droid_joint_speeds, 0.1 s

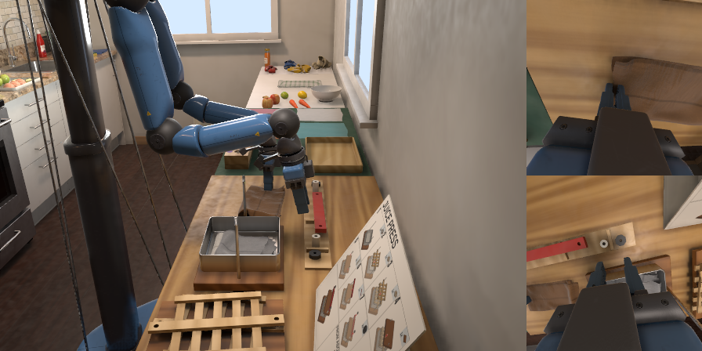R joints 22 3 102 2 -94 -7, 472 -364 157, 21 -4 -98, -26 -97 -2, 35. L joints -19 8 72 5 -79 -1, 445 72 15, -2 -8 -100, -32 -94 8, 9. Torso joints 842. Base. Camera 232 -1426 709, 12 91 -40, 99 -14 -3

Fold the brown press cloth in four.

[0.00, 0.00, 0.00, 0.00, 0.00, 0.00, 0.62, -0.02, -0.02, 0.05, 0.00, -0.04, 0.02, 0.92, 0.000, 0.000, 0.000, 0.00]
